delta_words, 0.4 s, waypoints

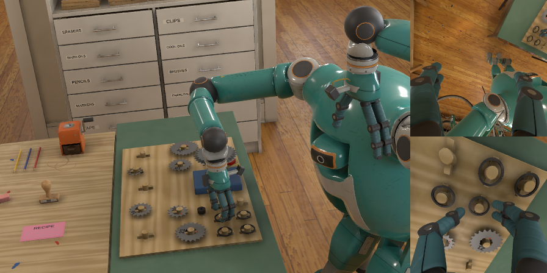R -32 1049 1499, 1 100 -3, 44 -3 -90, 48, tips 0 -34 146, 12 32 146, -12 32 147. L 269 622 1127, 0 100 0, -42 0 91, 126, tips 0 75 145, 12 -74 147, -12 -74 147. Base. Camera 1092, -3 47 88, 100 7 0

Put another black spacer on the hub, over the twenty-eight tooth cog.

R right 1 down 5 open 1t500500500i500501500m500501500 L right 0 B500500500
